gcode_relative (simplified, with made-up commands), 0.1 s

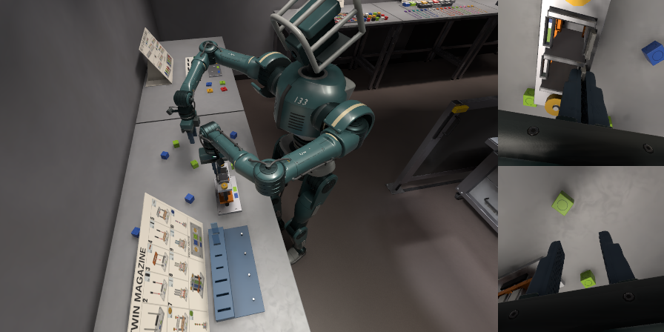R 418 -299 169, -1 0 -100, -57 -82 1, 40. L 409 -63 160, -1 0 -100, 94 -35 -1, 3. Base. Camera 626 581 919, -34 -58 -74, -86 51 -1

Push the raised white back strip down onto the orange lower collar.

T2 G91 G1 X0.1 Y0.1 Z1.3 A0.2 B0.1 C0.0 S0.0
